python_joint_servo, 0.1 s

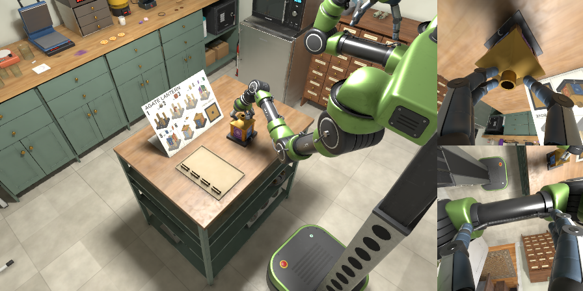R joints -4 77 128 -3 115 2, 275 -203 1552, 0 0 -100, 100 0 0, 126, tips 0 -75 146, 12 74 147, -12 74 147. L joints -24 29 74 -34 -83 -93, 674 4 1008, 20 -21 -96, 53 85 -7, 41, tips 0 31 146, 12 -27 147, -12 -27 146. Torso joints 756. Base. Camera -106 806 2025, 52 -42 -74, -66 -75 -3
right.servo_j([-0.072, 1.344, 2.242, -0.051, 2.001, 0.034])
right.gripper.move(0.126)
right.move_thumb(0.000, -0.075, 0.146)
right.move_index(0.012, 0.074, 0.147)
right.move_middle(-0.012, 0.074, 0.147)
left.servo_j([-0.423, 0.506, 1.293, -0.590, -1.456, -1.623])
left.gripper.move(0.041)
left.move_thumb(0.000, 0.031, 0.146)
left.move_index(0.012, -0.027, 0.147)
left.move_middle(-0.012, -0.027, 0.146)
torso.move(0.756)
base.move(0.000, 0.000, 0.000)

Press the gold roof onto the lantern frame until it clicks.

left.servo_j([-0.423, 0.505, 1.303, -0.589, -1.464, -1.629])
left.gripper.move(0.039)
left.move_thumb(0.000, 0.030, 0.145)
left.move_index(0.012, -0.028, 0.147)
left.move_middle(-0.012, -0.028, 0.146)
